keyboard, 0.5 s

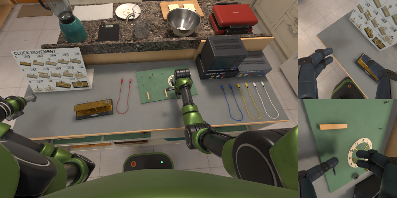R 186 873 518, -5 86 50, -21 -50 84, 36, tips 0 -27 129, 12 26 130, -12 26 130. L -558 587 253, -41 84 36, 66 0 75, 67, tips 0 43 145, 12 -41 147, -12 -41 147. Base. Camera 923, 0 90 45, 100 0 0

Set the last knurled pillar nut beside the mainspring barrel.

R> d25 r4 w43 i2 q25 l8 L> x1
